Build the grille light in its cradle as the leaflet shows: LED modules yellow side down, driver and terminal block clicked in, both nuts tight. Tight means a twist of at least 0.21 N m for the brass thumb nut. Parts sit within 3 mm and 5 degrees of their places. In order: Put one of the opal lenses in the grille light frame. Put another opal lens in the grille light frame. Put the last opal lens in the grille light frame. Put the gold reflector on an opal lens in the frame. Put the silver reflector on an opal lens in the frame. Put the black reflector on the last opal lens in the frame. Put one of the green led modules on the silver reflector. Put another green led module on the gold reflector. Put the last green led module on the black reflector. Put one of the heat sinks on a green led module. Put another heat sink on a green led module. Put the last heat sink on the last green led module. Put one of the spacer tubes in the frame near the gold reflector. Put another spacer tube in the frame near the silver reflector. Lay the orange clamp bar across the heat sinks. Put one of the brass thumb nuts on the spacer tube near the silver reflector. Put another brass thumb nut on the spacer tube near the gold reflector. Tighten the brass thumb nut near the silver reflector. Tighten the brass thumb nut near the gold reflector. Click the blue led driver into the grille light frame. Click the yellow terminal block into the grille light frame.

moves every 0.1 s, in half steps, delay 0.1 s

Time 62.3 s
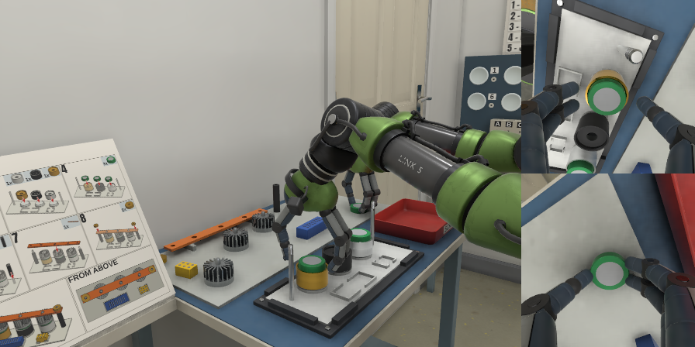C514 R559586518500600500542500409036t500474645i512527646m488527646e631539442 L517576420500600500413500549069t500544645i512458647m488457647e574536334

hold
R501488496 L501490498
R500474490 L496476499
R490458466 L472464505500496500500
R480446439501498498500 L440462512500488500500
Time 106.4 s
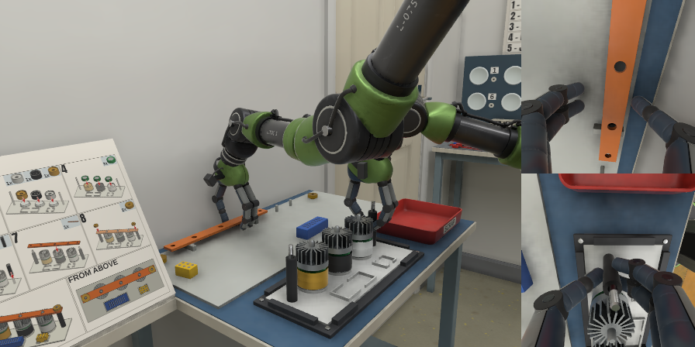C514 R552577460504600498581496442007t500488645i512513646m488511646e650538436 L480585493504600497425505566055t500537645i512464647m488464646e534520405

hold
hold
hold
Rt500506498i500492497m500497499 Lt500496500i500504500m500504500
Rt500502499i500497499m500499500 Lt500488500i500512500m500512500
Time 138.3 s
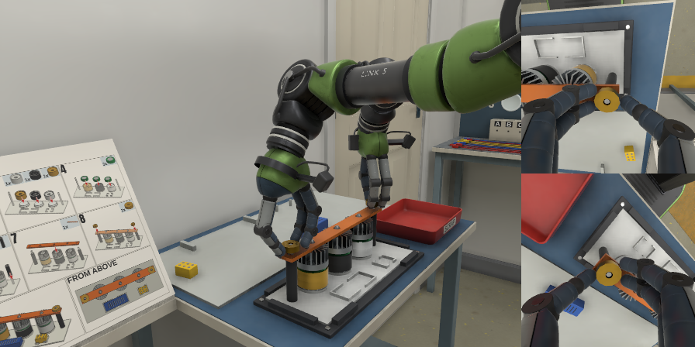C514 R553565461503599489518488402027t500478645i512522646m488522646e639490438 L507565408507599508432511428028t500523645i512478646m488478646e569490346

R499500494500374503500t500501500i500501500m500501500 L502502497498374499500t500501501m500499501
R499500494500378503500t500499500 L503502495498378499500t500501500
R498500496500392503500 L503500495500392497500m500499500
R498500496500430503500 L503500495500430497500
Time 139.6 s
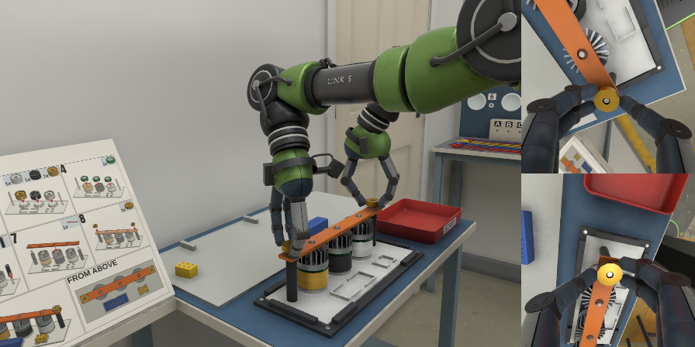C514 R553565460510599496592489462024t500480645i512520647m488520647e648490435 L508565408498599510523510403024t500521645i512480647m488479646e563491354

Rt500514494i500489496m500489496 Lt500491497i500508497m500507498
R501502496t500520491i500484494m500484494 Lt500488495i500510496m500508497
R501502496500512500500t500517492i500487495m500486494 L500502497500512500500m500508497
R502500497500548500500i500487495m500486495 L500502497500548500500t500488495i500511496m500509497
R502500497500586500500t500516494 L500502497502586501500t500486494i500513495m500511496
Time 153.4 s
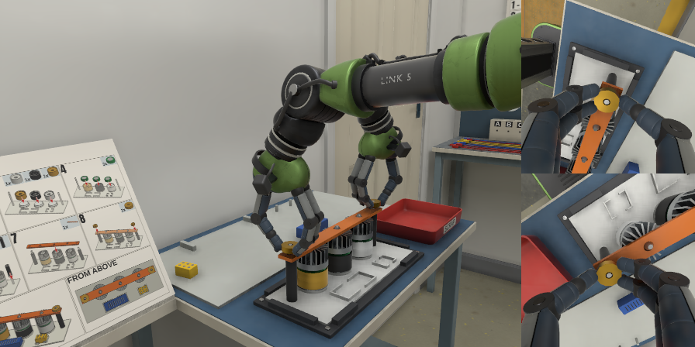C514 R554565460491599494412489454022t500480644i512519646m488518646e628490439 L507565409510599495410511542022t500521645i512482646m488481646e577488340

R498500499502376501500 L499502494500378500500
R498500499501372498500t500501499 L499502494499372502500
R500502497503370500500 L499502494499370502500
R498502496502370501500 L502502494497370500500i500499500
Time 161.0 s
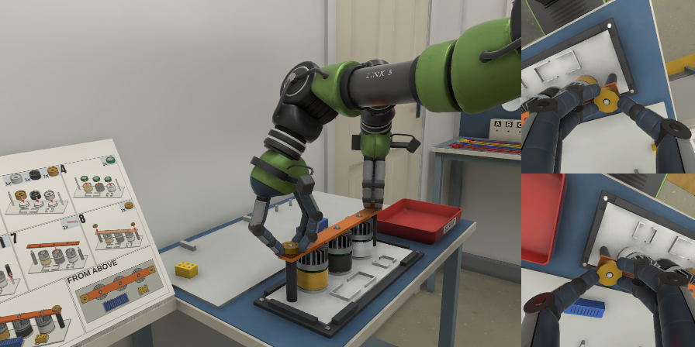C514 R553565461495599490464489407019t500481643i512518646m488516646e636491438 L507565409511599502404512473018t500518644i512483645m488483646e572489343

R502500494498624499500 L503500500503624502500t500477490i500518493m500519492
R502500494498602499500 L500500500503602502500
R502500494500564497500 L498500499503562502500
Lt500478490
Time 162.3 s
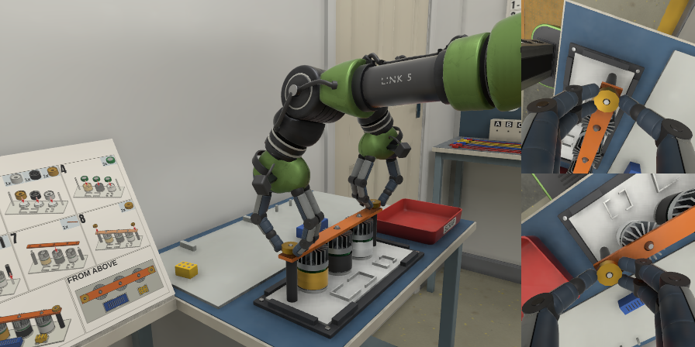C514 R554565460491599495411490455023t500479644i512520646m488518646e628490439 L507565409510599495411511543023t500520644i512481646m488480647e577488340

R498500499502376501500 L501502496499374502500i500499500
R498500499502372501500 L499502494499370502500
R498500496502370501500t500501499 L499500494499370502500
R498500496502370501500 L501500496499372502500i500499500m500499500
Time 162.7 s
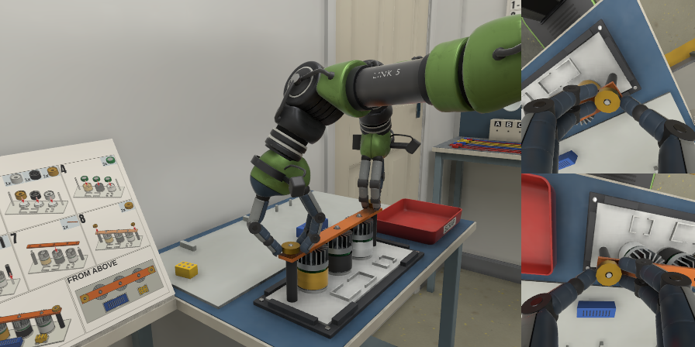C514 R553565461496599489465489407025t500478643i512521646m488519646e635491438 L507565408511599503405511472026t500522644i512479646m488479646e572489343

R498500496502370501500 L502502494498372499500t500501501i500498500m500498500
R498502496502370501500 L502502497498372499500
R499502494500372503500t500501500 L503502495498372499500
R499500494500376503500 L502500497498376499500t500501501m500499501
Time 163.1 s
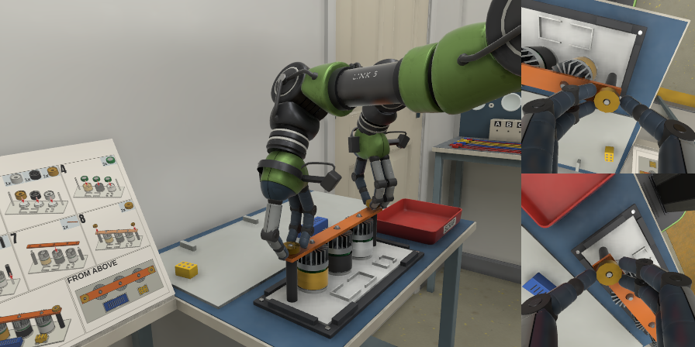C514 R553565460506599490542489410025t500478643i512521646m488519646e643490437 L507565408505599510452511413028t500523644i512478646m488477646e567490349

R498500496500386503500 L502500497498386499500t500501501
R498500496500422503500 L502502494498422499500
L501502496i500499500
R500500497 L501502496501488498500t500501500
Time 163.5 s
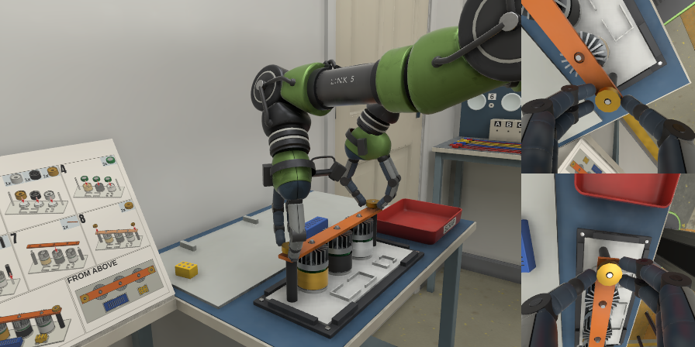C514 R553565460510599495589489457025t500478643i512521646m488519646e647490436 L508565408498599510518510402030t500524645i512477646m488476647e563491354

Rt500502500
hold
Rt500499503i500496500m500502501 Lt500496500i500503501m500505500
R501502496t500499501i500497499m500498499 Li500504501
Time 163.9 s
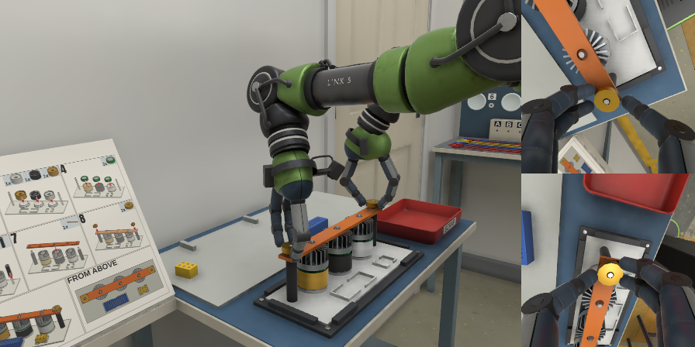C514 R553565460509599496592490461024t500480643i512521646m488520646e648490435 L508565408498599510523510403031t500525645i512476646m488476647e563491354

Rt500508498i500490497m500491497 Lt500496500i500504500m500505500
Rt500512495i500489496m500488496 Lt500499500i500501500m500501500
Rt500512495i500488496m500489497 Lt500488496i500509497m500510497
Rt500515494i500486495m500487496 Lt500483493i500513495m500514495
R500500497500506500500t500517493i500484494m500485495 L500502497500506500500t500488495i500509497m500510496
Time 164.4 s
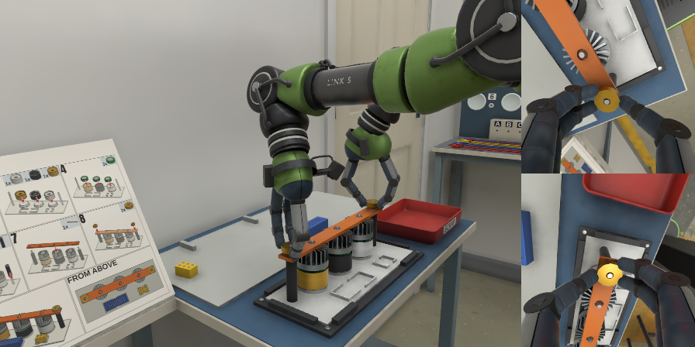C514 R553565460510599496592490461020t500481643i512519646m488518645e648490435 L508565408498599510523510403021t500519645i512482646m488482647e563491354

R501500498500540500500 L500502497500540500500t500488495i500509497m500511496
R501500498501578498500t500519492i500482493m500484494 L498502499502578501500t500486494i500511496m500512495
R502500497501608498500m500483494 L498502499502610501500
R502500497503624500500m500484494 L498502499500622500500t500485494
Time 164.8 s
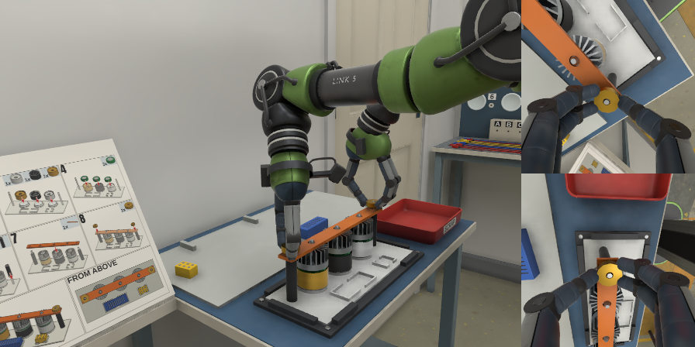C514 R553565460509599493577489437019t500481643i512518646m488517645e647490436 L507566408501599511494511401019t500519644i512482646m488483646e564491353

R504500498502630501500t500522490i500480492m500482493 L498500499500628500500t500483493i500512496m500514495
R504500498502632501500t500525488i500478491m500480491 L498500499502630501500t500479491i500515495m500516494
R502500497501632498500t500527486i500476490m500478490 L498500499502630501500t500476489i500517493m500519492
R502500497501632498500 L500500500502630501500i500518493
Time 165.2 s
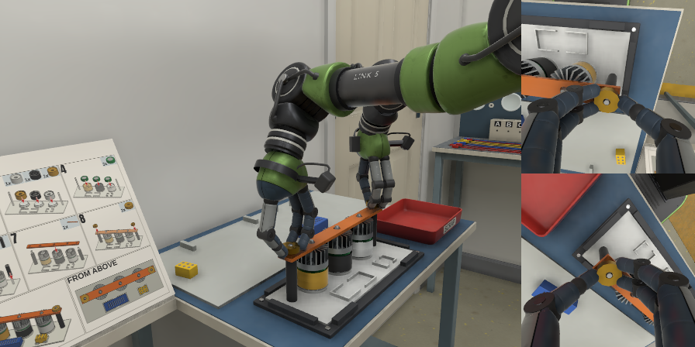C514 R553565461500599489509489401019t500481643i512518646m488516645e642490437 L507566408509599507426511434019t500519644i512483646m488483646e568490348

R503500495501632498500 L500500500502630501500
R503500495501630498500 L501500498503630502500i500517493
R502500494498628499500 L501500498503626502500
R502500494498622499500 L501500498503622502500t500478490m500518493
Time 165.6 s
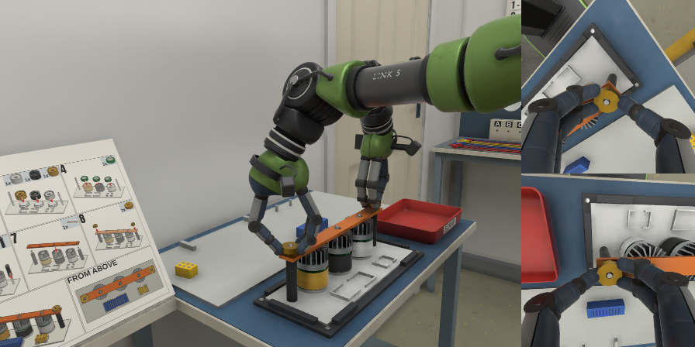C514 R554566461492599492435489425018t500482643i512518646m488516645e633491438 L507566409512599498401512507018t500518644i512483646m488483646e573489342

R502500494498596499500 L500500500503594502500
R502500494500554497500 L498500499503554502500
hold
Rt500520491i500480492m500482493
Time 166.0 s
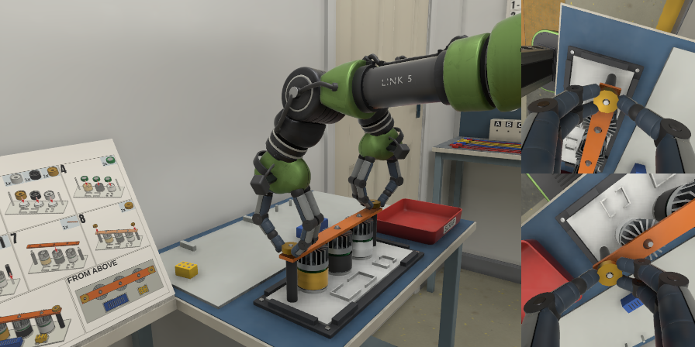C514 R554566460490599497406489466018t500482643i512518646m488516645e628490439 L507566409508599494417510554018t500518644i512483646m488483646e577488340

Rt500517493i500483493m500485494 Lt500479491i500516494m500518493
Rt500516494i500484494m500486495 Lt500481491i500515494m500517493
Rt500508498i500492498m500493498 L500500497501498498500t500491496i500507497m500508497
R501500496500498500500t500500499i500500501m500499500 L500500497501496498500t500501500i500501500m500500501
R500500497500472500500t500499500i500501500m500501500 L501500496501470498500t500502500i500499500m500499500
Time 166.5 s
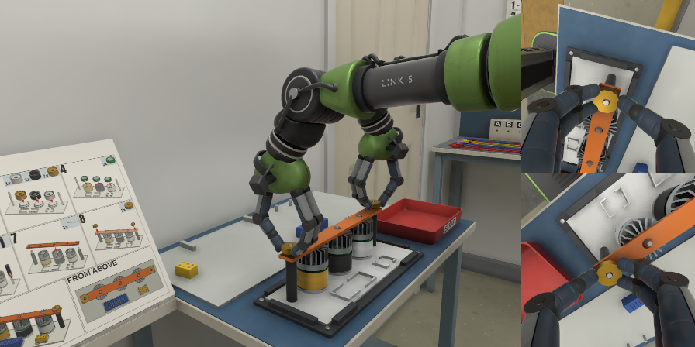C514 R554565460490599496406490467020t500480644i512519646m488517646e628490439 L507566409508599494417510555020t500518644i512482646m488482646e577488340

R500500497500434500500t500499500i500502500m500502500 L501500496501432498500t500503500i500498500m500498500
R500500497500400500500i500501499 L501502496500400500500i500498500m500498499
R498502499502380501500 L501502496500382500500i500498500
R498502499502374501500t500500499 L499502494499374502500
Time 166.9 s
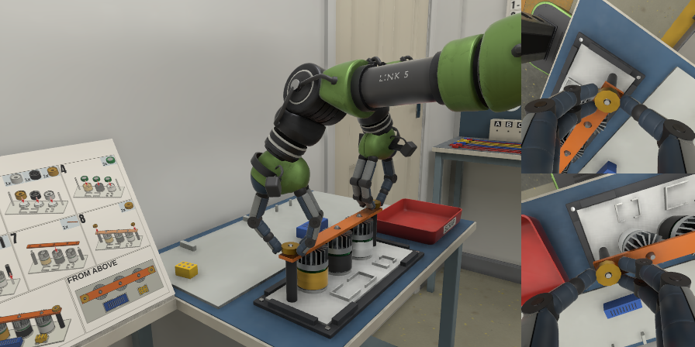C514 R553565460493599492428489432024t500478644i512520646m488519646e630490439 L507566409511599498402511517025t500522644i512480646m488480646e576488340

R498500499502370501500m500500499 L499500494499370502500
R500500497502370501500t500501499 L499500494499370502500
R500500497502370501500 L501500496500372500500t500500501i500498500m500498500
R498500496502370501500 L503502495500372500500t500501501
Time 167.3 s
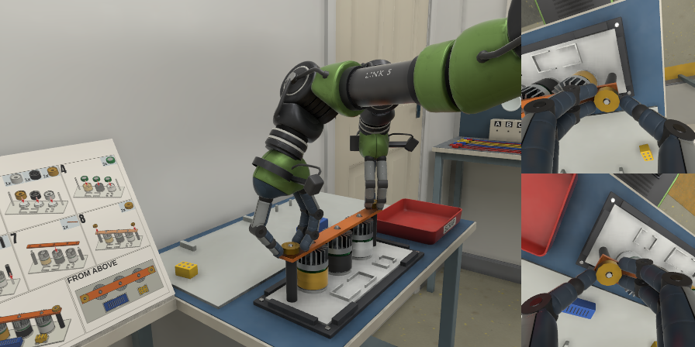C514 R553565460500599489498489401025t500478643i512521646m488519645e637491438 L507565408508599506419511442026t500522644i512479646m488479646e570490344

R498500496502372501500 L503502495498370499500
R499502494502374501500 L503502495498372499500
R499500494500376503500 L503502495498376499500t500501500
R498500496500392503500t500501500 L502502497500392497500m500499501
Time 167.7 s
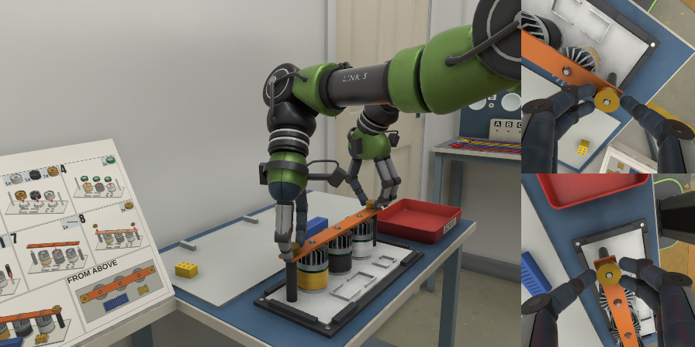C514 R553565460509599492569489429025t500478643i512521646m488519645e645490437 L507565408501599511483511402029t500523645i512477646m488477646e566490351

R498500496500430503500 L502502497500430497500t500501501i500499501
Rt500502500 Lt500501501
Rt500501500
hold
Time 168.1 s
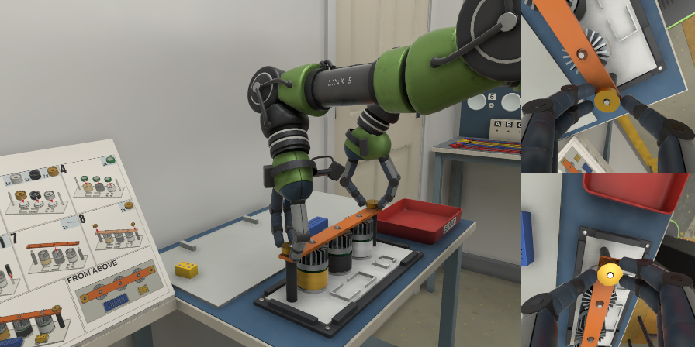C514 R553565460510599496592490461024t500479643i512521646m488520645e648490435 L508565408498599510523510403031t500524646i512476647m488476647e563491354

Rm500499501
Rt500500502i500501500m500503501 Lt500494500i500506500m500506500
Rm500503501
R501502496t500501502i500501501
Rt500500501i500499500m500499500 Lt500495498i500504499m500503499
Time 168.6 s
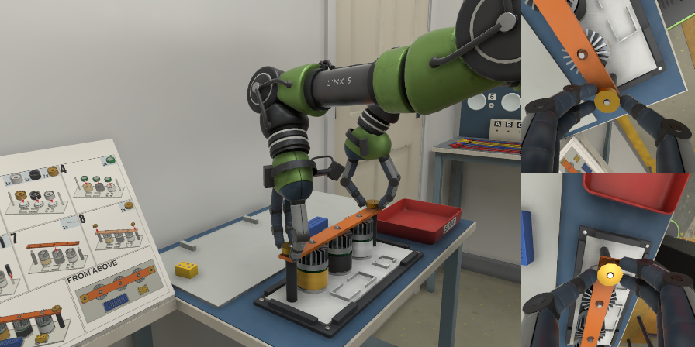C514 R553565460510599496592490461026t500479645i512522646m488521646e648490435 L508565408498599510523510403024t500521646i512480647m488480647e563491354

Rt500513495i500489497m500488497 Lt500489496i500507497m500507497
Rt500525488i500479493m500479493 Lt500488495i500508497m500509497
Rt500529484i500476490m500476490 Lt500488496i500509497m500509497
Rt500527486i500478491m500479491 Lt500487495i500509497m500510497
